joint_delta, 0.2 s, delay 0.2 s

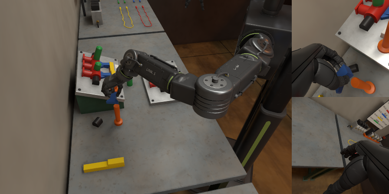R joints 145 92 -122 132 -99 80 -139, 410 -339 277, 0 0 -100, 100 0 0, 81, tips 13 -10 103, 18 89 104, 3 90 105, -11 90 102, -24 88 86. L joints 112 77 -116 106 63 -60 56, 531 418 169, 1 0 -100, -95 -32 -1, 17, tips 13 -25 104, 20 -55 105, 5 -55 105, -9 -35 47, -18 -34 43. Torso joints 740. Base. Camera 155 949 749, 29 -67 -68, -91 -40 0

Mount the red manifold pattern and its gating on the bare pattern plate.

R499501499501498499500500t500500500 L539502524670552476443485t502483494i499510497m500509497r500500500l500500500 B500500500
